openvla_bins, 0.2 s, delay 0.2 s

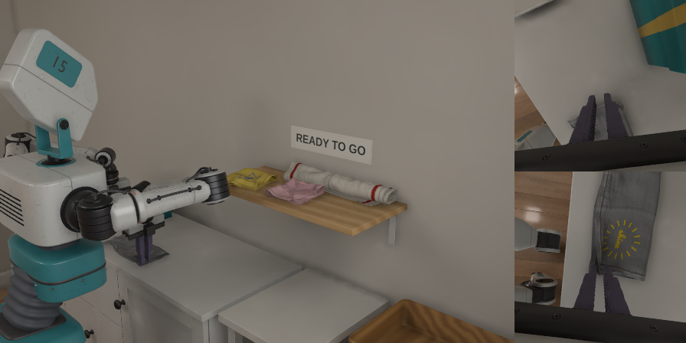R -371 286 1767, -8 85 51, 74 -30 61, 14. L -514 195 1989, 10 95 30, 86 -23 45, 16. Base. Camera 839, -1 -96 -29

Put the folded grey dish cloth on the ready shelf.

120 130 120 128 128 128 28 125 124 128 128 132 129 32 128 128 128
